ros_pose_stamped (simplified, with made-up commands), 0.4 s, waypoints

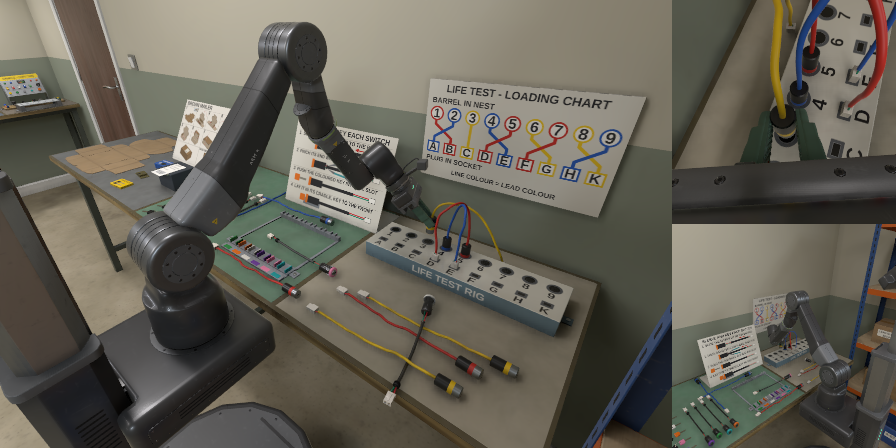R 661 -221 115, 25 -63 -73, -93 -37 0, 22. Base. Camera -145 -575 605, 65 56 -51, 64 -76 -2
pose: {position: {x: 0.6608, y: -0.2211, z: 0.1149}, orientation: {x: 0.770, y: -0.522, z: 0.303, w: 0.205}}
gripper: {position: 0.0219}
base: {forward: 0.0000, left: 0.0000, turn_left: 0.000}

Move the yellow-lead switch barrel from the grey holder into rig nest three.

pose: {position: {x: 0.6606, y: -0.2196, z: 0.0993}, orientation: {x: 0.765, y: -0.519, z: 0.317, w: 0.212}}
gripper: {position: 0.0002}
base: {forward: 0.0001, left: -0.0001, turn_left: 0.000}
